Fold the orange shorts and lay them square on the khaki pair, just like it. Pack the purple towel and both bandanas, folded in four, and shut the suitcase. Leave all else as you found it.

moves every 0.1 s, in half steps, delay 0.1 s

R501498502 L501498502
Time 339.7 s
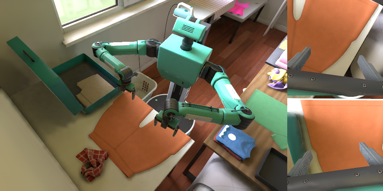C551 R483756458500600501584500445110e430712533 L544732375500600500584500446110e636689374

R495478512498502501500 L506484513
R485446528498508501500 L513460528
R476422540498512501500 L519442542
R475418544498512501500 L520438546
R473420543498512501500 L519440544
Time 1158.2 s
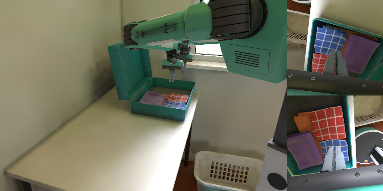C523 R563612602498600493595500467004e655546586 L538612561501600505403500524004e489534482

R544498511500508500500 B500500519
R544498509500508500500 B500500520
R546498510500508500500 B500500521
R547496512500508500500 B500500521
R549496512500508500500 B500500522
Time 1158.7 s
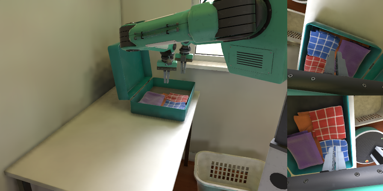C523 R563612602498600493595500468004e655545589 L529612554500600505401500516004e486534473

R551498511500510500500 B500500523
R553498511499510498500 B500500524
R553498513501510498500 B500500523
R554498515500508500500 B500500524
R556498514500510500500e545482498 B500500525
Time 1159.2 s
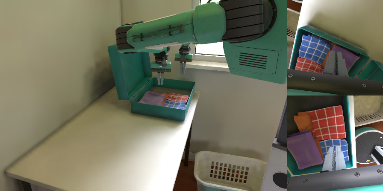C523 R563612602498600494595500468004e655542592 L519612546500600505400500507004e484534462

R556498514500510500500 B500500525
R557498513500510500500 B500500525
R557498513500510500500 B500500525
R557496513500510500500 B500500526
R557496513500510500500 B500500526
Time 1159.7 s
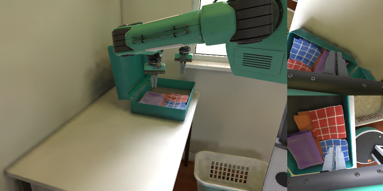C523 R562612602498600493595500468004e654538595 L511612538500600505400500499004e482534450

R557498513500510500500 B500500526
R559500513500510500500 B500500526
R558498515500510500500 B500500526
R558498515500510500500 B500500526
R558498515500510500500 B500500526
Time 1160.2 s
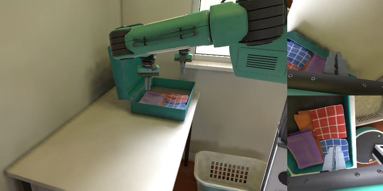C523 R562612602498600493595500468004e653532597 L501612526499600505401500489004e482534437

R557498513500510500500 B500500525
R557498513500510500500 B500500525
R556496514500510500500 B500500525
R555498512499508498500 B500500525
R553498513499508498500 B500500524
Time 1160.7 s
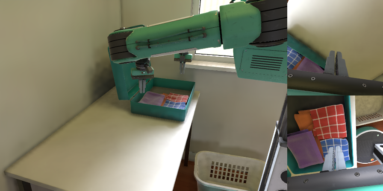C523 R561612602498600493595500468004e650525599 L493612515499600505402500479004e482534424

R551498513500510500500 B500500523
R551498513500510500500 B500500522
R551498511500508500500 B500500522
R549498512500508500500 B500500521
R547496512502508499500 B500500521
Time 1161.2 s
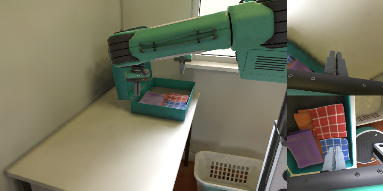C523 R561612601498600493595500469004e646517600 L487612505498600505404500471004e484534413

R544496511500508500500 B500500520
R544498509500508500500 B500500519
R540498510500506500500 B500500518
R540498510500506500500 B500500517
R538498509500506500500 B500500516
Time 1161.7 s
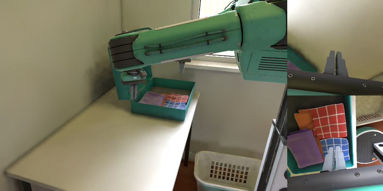C523 R560612601498600493595500469004e642510600 L483612496498600504406500465004e486534404

R536498509500506500500 B500500515
R531496508500506500500 B500500514
R529498507500506500500 B500500513
R528498505 B500500512
R526498505500504500500 B500500511
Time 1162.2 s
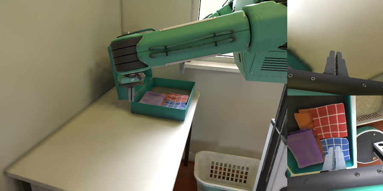C523 R560612601498600493595500469004e638504600 L480612489498600504408500460004e488534397

R524498504500504500500 B500500510
R521498503500504500500 B500500509
R517496502 B500500508
R515496502500502500500 B500500506
R513498503 B500500505
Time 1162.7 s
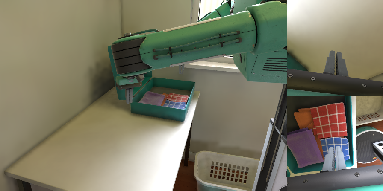C523 R560612601498600493595500470004e635501600 L479612485498600504410500457004e490534392

R511498501502502499500e504506499 B500500504
hold
hold
R504498499
hold
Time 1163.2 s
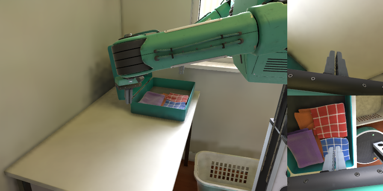C523 R560612601498600494595500469004e635500600 L478611483498600504410500456004e490534391

hold
hold
R485466504506502507506
R468434511512502513513
R462416514517502516500
R462416514517504516507
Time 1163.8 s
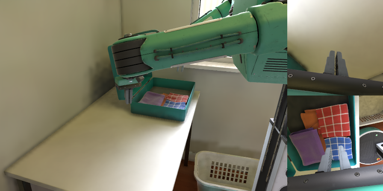C523 R557606603494600498595505469017e637498599 L478612483498600504410500456004e490534391

R460416515515504517500
R459418517515502517506
R461418517515502517500
R462418514515504517507
R462418514515504517500
